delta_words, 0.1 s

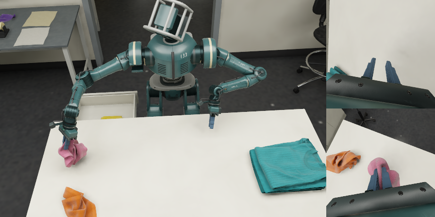R -565 1314 1037, -31 89 -33, -65 6 76, 9. L 223 1409 1238, -12 83 -55, -3 55 84, 29. Base. Camera 2281, -3 71 70, 100 4 0

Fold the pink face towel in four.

R right 25 up 24 away 7 ccw 1 tipright 3 close 4 L right 0 tipaway 0 B500500500
